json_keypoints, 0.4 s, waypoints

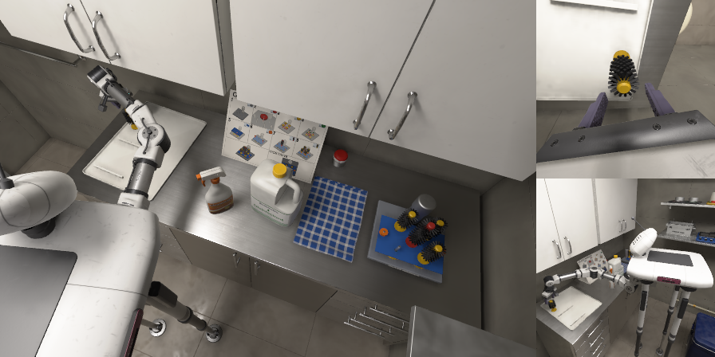R 904 237 130, 29 0 -96, 1 100 0, 66. Base. Camera -29 -446 1124, 53 2 -85, 9 -100 3
{"arm": {"points": [869.8, 237.5, 244.7, 904.2, 194.4, 129.9, 904.8, 280.1, 129.8]}, "base": [0.0, 0.0, 0.000]}

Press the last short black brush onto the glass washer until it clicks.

{"arm": {"points": [869.2, 236.9, 200.2, 904.0, 193.9, 85.4, 904.8, 279.6, 85.6]}, "base": [0.0, -0.2, 0.000]}
